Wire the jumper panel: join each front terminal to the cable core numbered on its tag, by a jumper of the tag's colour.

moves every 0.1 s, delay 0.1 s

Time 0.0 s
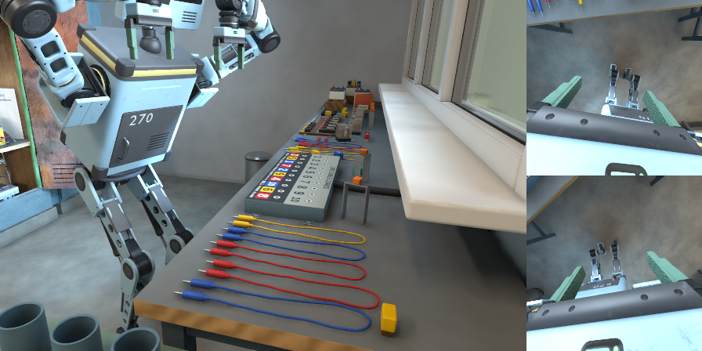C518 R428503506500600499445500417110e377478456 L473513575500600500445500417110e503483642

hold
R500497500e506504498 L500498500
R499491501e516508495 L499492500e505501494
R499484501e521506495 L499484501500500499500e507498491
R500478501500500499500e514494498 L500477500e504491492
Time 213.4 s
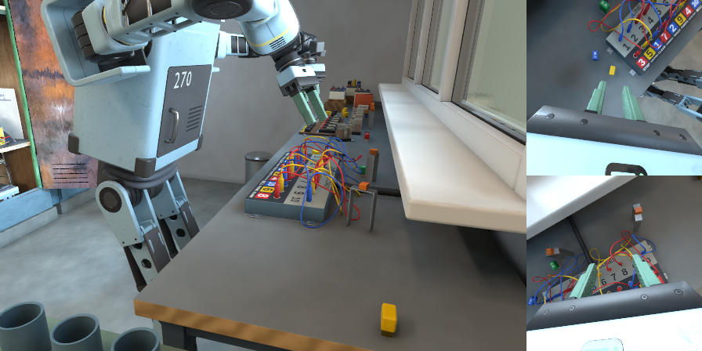C518 R536535463546585474450500413063e486472406 L544539569512590458403500474029e486492650

hold
hold
hold
hold
hold
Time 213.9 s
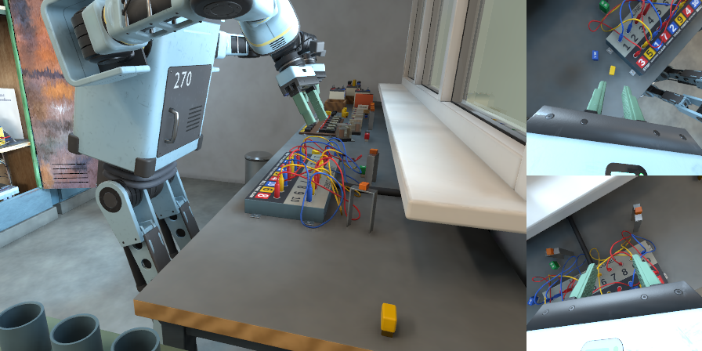C518 R536535462546585474450500414063e486472406 L544539569512590458403500474029e486492650

done
